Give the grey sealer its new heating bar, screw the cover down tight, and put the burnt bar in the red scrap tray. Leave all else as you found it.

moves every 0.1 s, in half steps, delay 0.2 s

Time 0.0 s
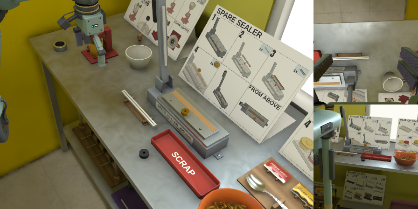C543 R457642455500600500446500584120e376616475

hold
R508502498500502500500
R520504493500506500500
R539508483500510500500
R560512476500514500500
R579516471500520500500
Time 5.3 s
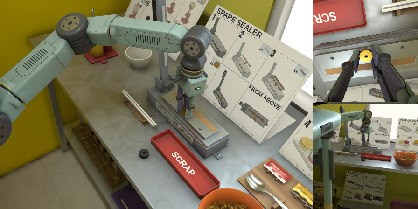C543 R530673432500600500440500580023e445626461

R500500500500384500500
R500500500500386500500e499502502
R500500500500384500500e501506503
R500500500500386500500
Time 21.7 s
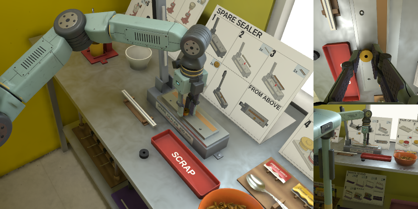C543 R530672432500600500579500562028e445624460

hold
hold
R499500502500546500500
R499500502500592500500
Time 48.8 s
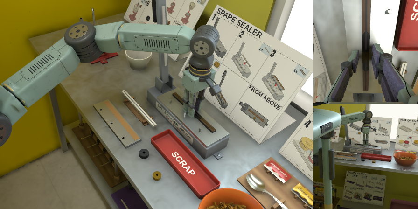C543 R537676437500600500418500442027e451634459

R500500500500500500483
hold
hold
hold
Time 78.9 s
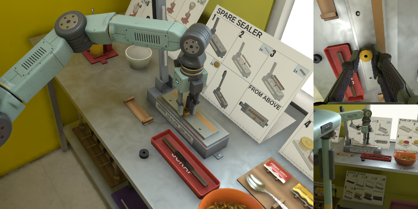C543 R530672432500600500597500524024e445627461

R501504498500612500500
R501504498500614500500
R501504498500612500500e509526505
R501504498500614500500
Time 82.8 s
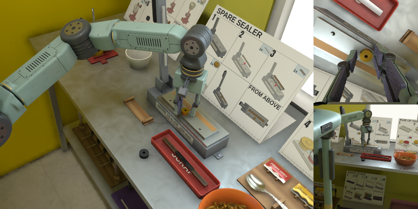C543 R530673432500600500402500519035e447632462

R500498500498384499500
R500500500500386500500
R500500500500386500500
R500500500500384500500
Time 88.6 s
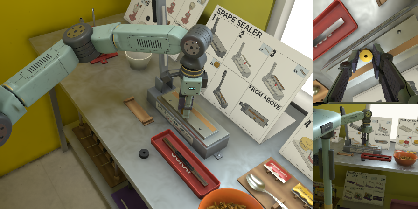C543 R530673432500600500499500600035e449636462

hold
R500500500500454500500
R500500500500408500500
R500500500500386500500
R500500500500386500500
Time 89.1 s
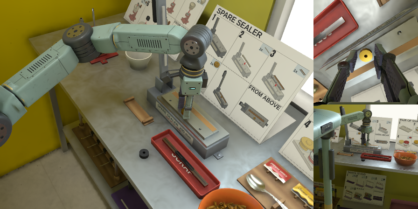C543 R530673432500600500477500597035e448635462

R500500500500386500500
R500498500500384500500
R500498500500386500500
R500500500500384500500
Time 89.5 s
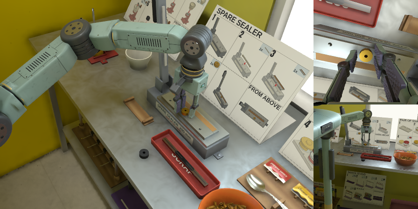C543 R530673432500600500413500549035e447632462

R500500500500384500500
R500500500500384500500
R500500500500386500500
R500500500500386500500
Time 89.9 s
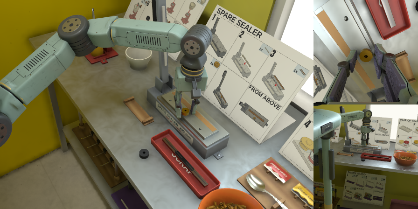C543 R530673432499600500405500467035e446628461

R500500500500386500500
R500500500500384500500e497496501
R500500500500384500500
R500500500500386500500e501506503
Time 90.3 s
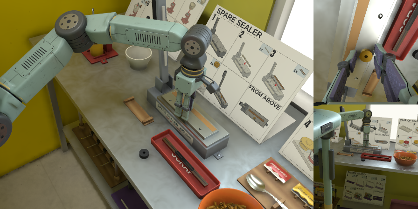C543 R530673432500600500460500408035e445625460

R500498500500386500500
R500500500500386500500
R500500500500386500500e499502502
R498500499500386500500
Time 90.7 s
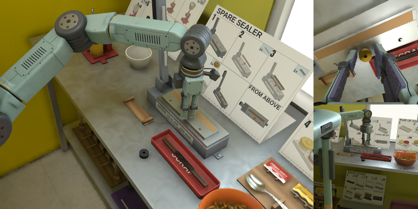C543 R530673432500600500541500409035e445624460

R500502500500386500500e500502500
R500498500500386500500e502506501
R500500500500384500500
R500500500500386500500e502502501
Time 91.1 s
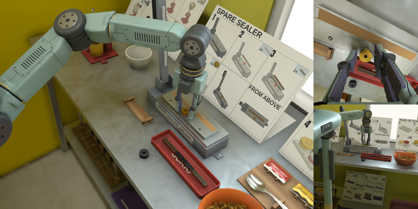C543 R530672432500600500595500469035e445625460

R500498500500388500500e503506502
R500502500499394502485
R500502500499432502500
R500500500500474500500
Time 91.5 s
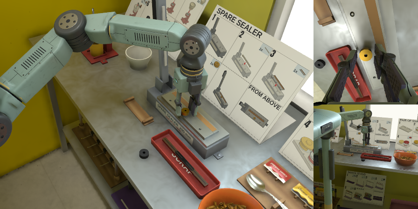C543 R530672432500600500587500549035e445625460

hold
hold
R502500501500546500500
R502500501501592498495
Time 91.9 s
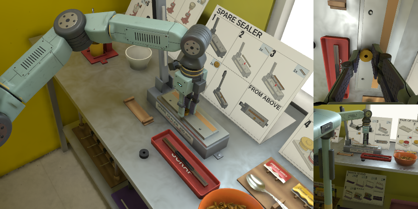C543 R530673432500600500575500566024e445624460

R502500501501614498500
R502500501498614499500
R502500501498616499500
R502500501501616498500
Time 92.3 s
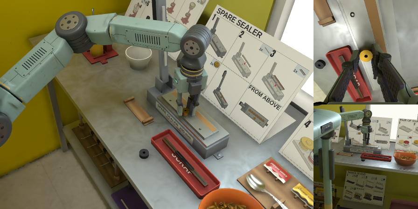C543 R530673432500600500600500510024e446628461

R503500499501616498500
R503500499501618498500
R503500499498618499500
R503498499498616499500
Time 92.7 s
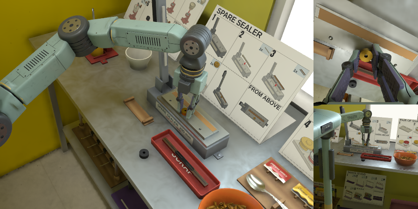C543 R530673432500600500574500433024e447632462

R501498498498614499500
R501498498499614497500
R501500498499614497500
R501500498500616500500e501498498
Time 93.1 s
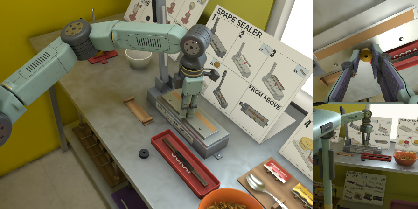C543 R530673432500600500500500400024e448635463

R501498498500616500500
R501498498500614500500
R501498498500614500500
R501500498500614500500e496492500
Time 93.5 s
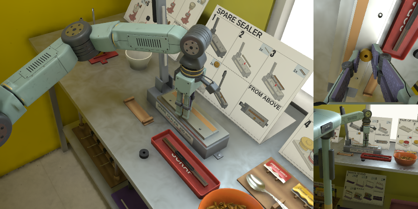C543 R530673432500600500425500433024e448636463

R500500500500616500500
R500500500500612500500
R498498499500614500500
R498498499500616500500e497496501
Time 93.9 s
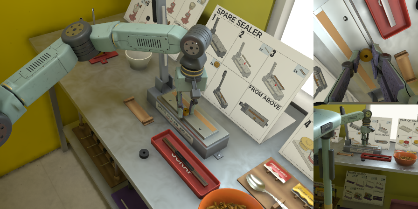C543 R530673432500600500400500510024e448636463

R500498500500616500500e494486499
R500500500500616500500
R500500500500612500500
R500500500500604500511
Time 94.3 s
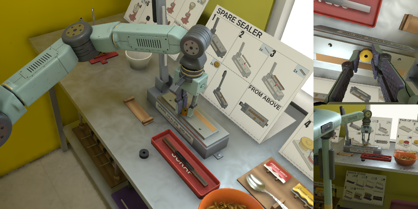C543 R530673432500600500441500581024e448635462

R500498500500568500500
R500498500500526500500
R500500500
hold
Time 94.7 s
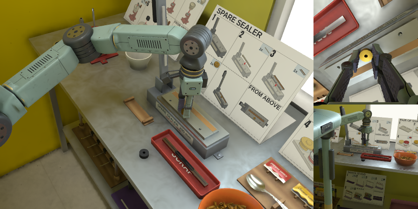C543 R530673432500600500497500600030e449637463

R500500500500500500500
R500500500
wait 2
R500500500500454500500
R500500500500408500500
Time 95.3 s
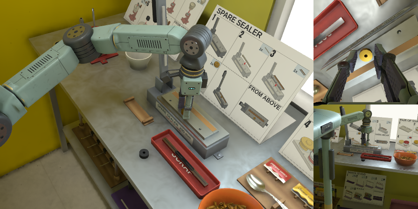C543 R530673432500600500498500600035e449637463

R500500500500386500500
R500500500500384500500
R500500500500386500500
R499500502500386500500
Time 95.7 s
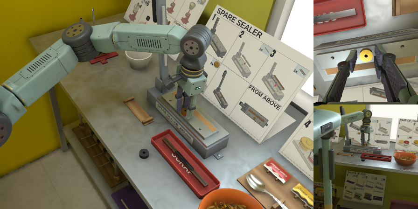C543 R530673432500600500439500580035e448635462

R500500500498384499500
R500500500498384499500
R500500500500388500500
R500498500500386500500
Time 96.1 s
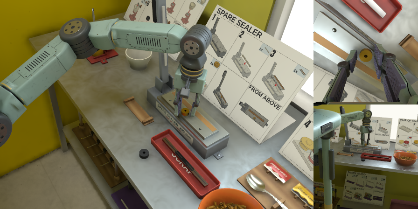C543 R530673432500600500400500508035e447631462

R500500500500386500500
R500500500500386500500
R500500500499386502500
R500500500500386500500e496488495
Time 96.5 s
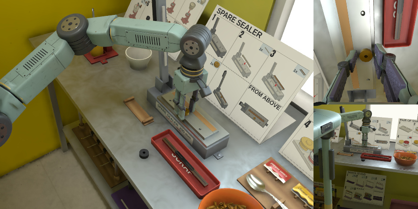C543 R530673432500600500427500432035e445627461

R500500500500386500500e498496499
R500500500500386500500
R500498500500388500500e499502502
R500500500500386500500
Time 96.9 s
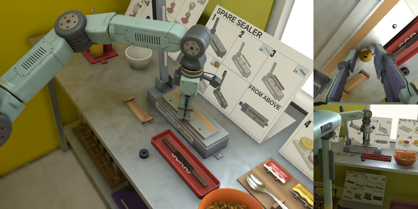C543 R530673432500600500501500400035e445625460

R500502500500386500500e500500500
R500500500500384500500e501506503
R500500500500388500500
R500500500500388500500e498494499
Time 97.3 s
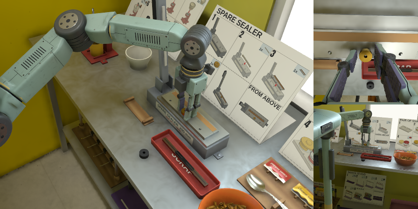C543 R530673432500600500575500434035e445626460

R500498500500386500500e502504501
R500500500500384500500
R500502500500388500500
R500498500500396500485
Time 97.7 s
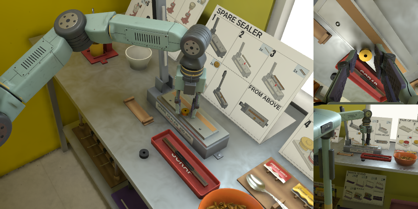C543 R530673432500600500600500510035e445625460

R500498500498434499500
R500500500500472500500
hold
R502500501500498500500
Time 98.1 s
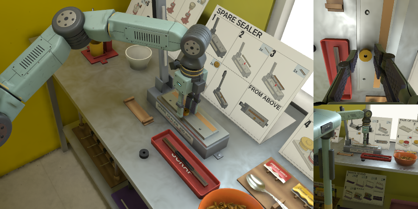C543 R530673432500600500576500565027e444622459

hold
R502500501500500500495
hold
hold
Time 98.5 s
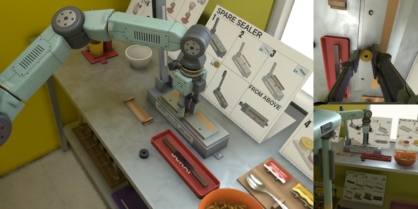C543 R530673432500600500575500566024e444622459

R502500501500548500500
R502500501500594500500
R502500501498614499500
R502500501498616499500
R502500501498618499500
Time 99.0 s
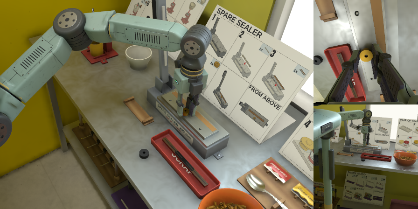C543 R530673432500600500598500520024e445625460

R503500499501616498500
R503500499501618498500
R503500499499618497500
R503500499498616499500
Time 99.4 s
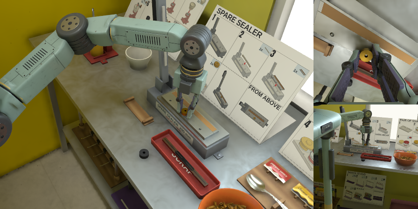C543 R530673432500600500581501441024e446629461

R501500498498616499500
R501500498500616500500
R501500498500616500500
R501500498498618499500e507524504
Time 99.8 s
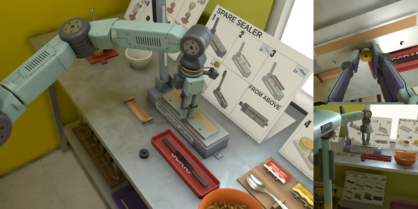C543 R530673433500600500511500401024e447633462

R501500498498616499500
R501500498500616500500e503504499
R501500498500618500500e496492500
R499500497500614500500
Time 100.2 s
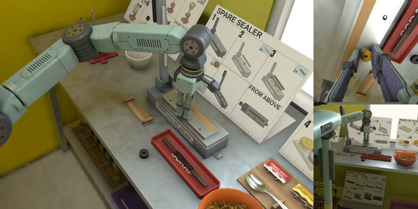C543 R530673432500600500433500426024e448636462

R498500499500614500500
R498500499498614499500
R498500499500616500500e496492500
R498500499500612500500
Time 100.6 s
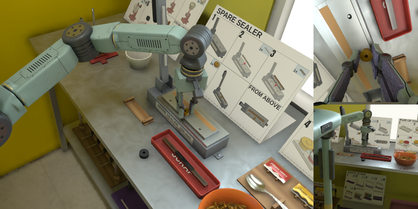C543 R530673432500600500400500501024e448637463

R500500500500612500500
R500500500500616500500
R500500500500616500500e498492499
R500500500500612500500
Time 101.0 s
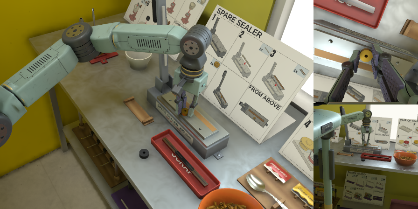C543 R530673432500600500433500574024e449637463

R500500500500602500511
R500500500500568500500
R500500500500528500500
hold
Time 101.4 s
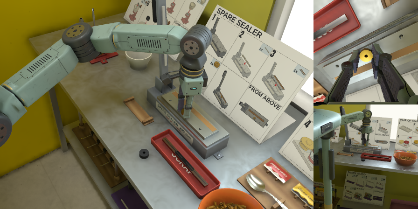C543 R530673432500600500495500600030e449637463

hold
hold
hold
R500500500500454500500
R500500500500406500500
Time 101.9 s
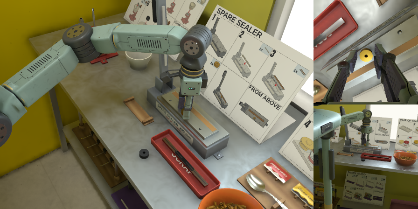C543 R530673432500600500498500600035e449637463

R499500502500388500500
R500500500500386500500e492478498
R500500500500386500500
R500498500500384500500
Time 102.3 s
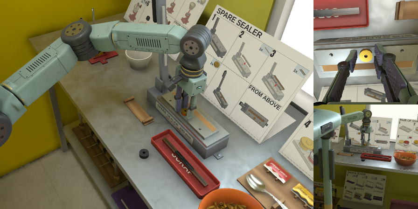C543 R530673432500600500432500573035e447634462

R500500500500388500500
R500500500500386500500
R500500500500386500500
R500500500498388499500
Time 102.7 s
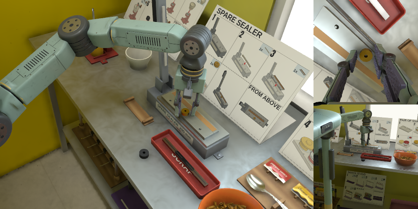C543 R530673432500600500400500498035e446629461

R500500500500386500500
R500500500500386500500
R500498500500386500500e499496497
R500500500500388500500
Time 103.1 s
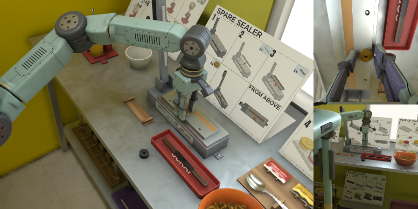C543 R530673432500600500434500424035e445625460

R500502500500388500500e502502501
R500498500500386500500e501504503
R500500500498386499500
R500500500500384500500e500504500
